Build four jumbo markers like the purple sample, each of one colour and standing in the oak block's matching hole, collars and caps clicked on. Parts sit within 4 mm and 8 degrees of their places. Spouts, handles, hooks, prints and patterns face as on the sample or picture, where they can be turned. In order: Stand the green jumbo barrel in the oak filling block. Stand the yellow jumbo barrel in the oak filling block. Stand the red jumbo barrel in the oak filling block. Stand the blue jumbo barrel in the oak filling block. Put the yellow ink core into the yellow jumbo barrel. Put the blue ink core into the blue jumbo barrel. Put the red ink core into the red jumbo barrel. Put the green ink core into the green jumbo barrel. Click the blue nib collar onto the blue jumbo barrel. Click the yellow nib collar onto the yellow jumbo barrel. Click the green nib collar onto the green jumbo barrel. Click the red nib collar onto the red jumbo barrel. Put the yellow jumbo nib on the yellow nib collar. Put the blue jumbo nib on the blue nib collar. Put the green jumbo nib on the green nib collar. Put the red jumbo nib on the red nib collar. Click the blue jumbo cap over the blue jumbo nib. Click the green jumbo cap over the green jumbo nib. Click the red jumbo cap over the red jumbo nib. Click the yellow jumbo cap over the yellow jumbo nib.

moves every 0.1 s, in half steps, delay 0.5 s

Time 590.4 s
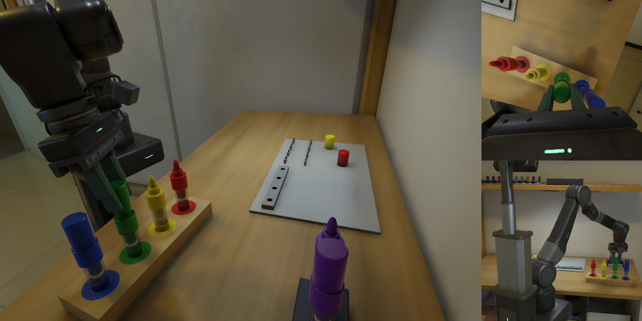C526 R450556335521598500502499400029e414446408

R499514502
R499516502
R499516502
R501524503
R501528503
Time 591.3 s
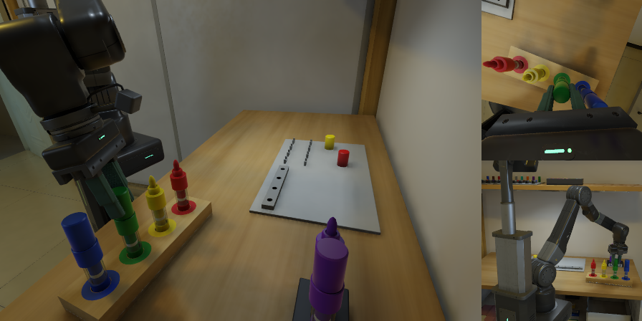C526 R450559335521598499502499400029e415447407

R499500504502500501513
R499498502
hold
hold
hold
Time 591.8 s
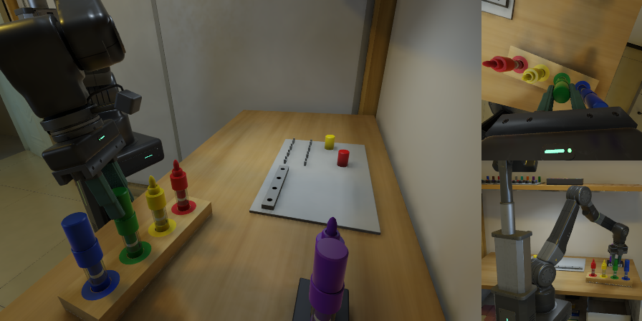C526 R450559335521598499502499400029e415447406

hold
hold
hold
hold
hold
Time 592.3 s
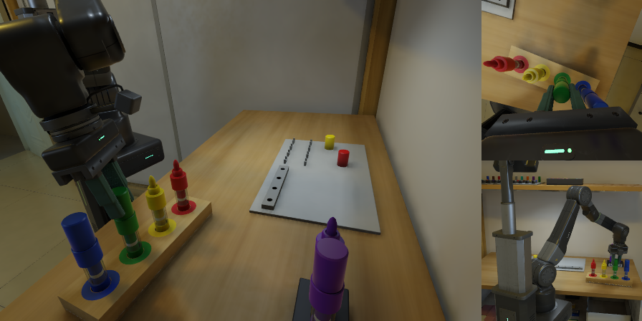C526 R450559335521598500502500400029e415447407

R499480502
R499460502500500500505
R502442505
R509436510
R533446527
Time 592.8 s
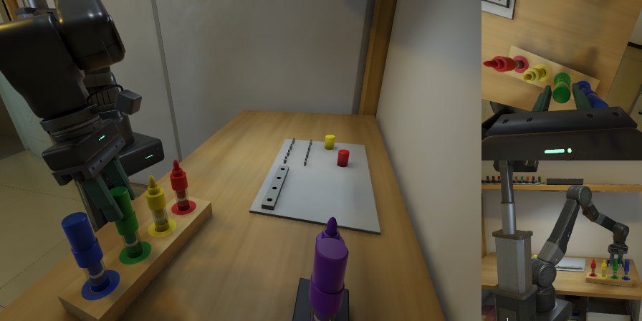C526 R450559335521598500502500400042e415447407

R557462542
R574478555
R582488562
R585498565
